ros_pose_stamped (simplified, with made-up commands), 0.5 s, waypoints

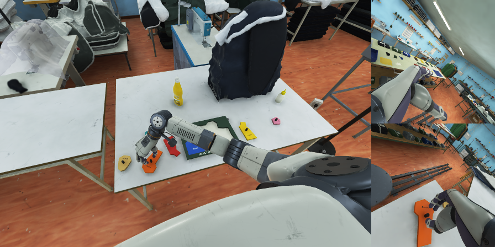R 468 2 51, 0 0 -100, -24 97 0, 27, tips 15 25 124, 24 68 125, 6 68 125, -10 41 66, -21 39 59. L 211 648 635, 31 94 -15, 94 -33 -12, 96, tips 15 12 123, 21 -106 124, 4 -106 125, -13 -107 122, -28 -104 102. Head -24 52. Camera 119 -30 711, 56 -25 -79, -40 -92 0
right_pose: {position: {x: 0.4678, y: 0.0017, z: 0.0506}, orientation: {x: 0.123, y: -0.992, z: 0.000, w: 0.000}}
right_gripper: {position: 0.0274}
right_thumb: {thumb_x: 0.0152, thumb_y: 0.0253, thumb_z: 0.1245}
right_index: {index_x: 0.0239, index_y: 0.0678, index_z: 0.1254}
right_middle: {middle_x: 0.0058, middle_y: 0.0676, middle_z: 0.1252}
right_ring: {ring_x: -0.0103, ring_y: 0.0406, ring_z: 0.0661}
right_little: {little_x: -0.0210, little_y: 0.0393, little_z: 0.0595}
left_pose: {position: {x: 0.2107, y: 0.6484, z: 0.6346}, orientation: {x: -0.641, y: -0.405, z: -0.504, w: 0.413}}
left_gripper: {position: 0.0960}
left_thumb: {thumb_x: 0.0150, thumb_y: 0.0120, thumb_z: 0.1231}
left_index: {index_x: 0.0211, index_y: -0.1056, index_z: 0.1242}
left_middle: {middle_x: 0.0040, middle_y: -0.1062, middle_z: 0.1253}
left_ring: {ring_x: -0.0126, ring_y: -0.1069, ring_z: 0.1215}
left_little: {little_x: -0.0281, little_y: -0.1044, little_z: 0.1022}
head: {pan: -0.410, tilt: 0.908}

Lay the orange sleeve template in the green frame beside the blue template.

right_pose: {position: {x: 0.4679, y: 0.0020, z: 0.0244}, orientation: {x: 0.123, y: -0.992, z: 0.000, w: 0.000}}
right_gripper: {position: 0.0112}
right_thumb: {thumb_x: 0.0153, thumb_y: 0.0331, thumb_z: 0.1245}
right_index: {index_x: 0.0239, index_y: 0.0584, index_z: 0.1255}
right_middle: {middle_x: 0.0058, middle_y: 0.0582, middle_z: 0.1253}
right_ring: {ring_x: -0.0103, ring_y: 0.0406, ring_z: 0.0663}
right_little: {little_x: -0.0207, little_y: 0.0394, little_z: 0.0594}
left_pose: {position: {x: 0.2108, y: 0.6485, z: 0.6346}, orientation: {x: -0.641, y: -0.405, z: -0.504, w: 0.414}}
head: {pan: -0.409, tilt: 0.908}
